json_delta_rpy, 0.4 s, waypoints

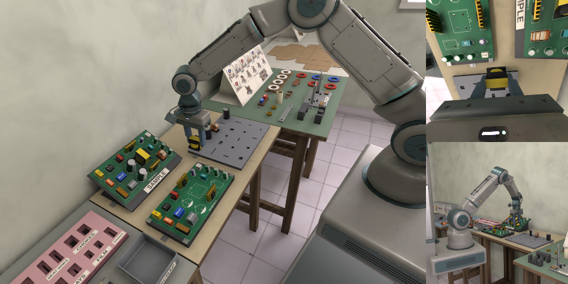R 607 216 899, 0 0 -100, 98 21 0, 43. Base. Camera 99 608 1398, 57 -53 -63, -73 -68 -9

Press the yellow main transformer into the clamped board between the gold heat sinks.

{"arm": {"position": {"x": -87.7, "y": 91.1, "z": -5.4}, "rotation": {"roll": 0.1, "pitch": 0.2, "yaw": 0.1}, "grip": 0.30}}
